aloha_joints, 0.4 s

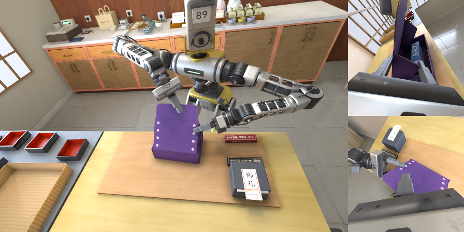R joints 128 18 -103 98 -54 47 10, 406 103 242, 17 61 -78, 91 -39 -11, 0. L joints -24 80 19 139 100 -22 -65, 386 170 137, 58 -76 -30, -70 -26 -67, 64. Torso joints 284. Base. Camera 825 436 700, -55 -49 -67, -56 82 -13
[-0.420, 1.396, 0.329, 2.425, 1.741, -0.388, -1.141, 0.58, 2.242, 0.317, -1.797, 1.715, -0.941, 0.820, 0.175, 0.00, 0.284, 0.000, 0.000, 0.000]

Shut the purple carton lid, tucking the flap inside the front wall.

[-0.420, 1.397, 0.326, 2.424, 1.741, -0.386, -1.144, 0.56, 2.305, 0.371, -1.861, 1.918, -0.987, 0.703, 0.291, 0.00, 0.284, 0.000, 0.000, 0.000]
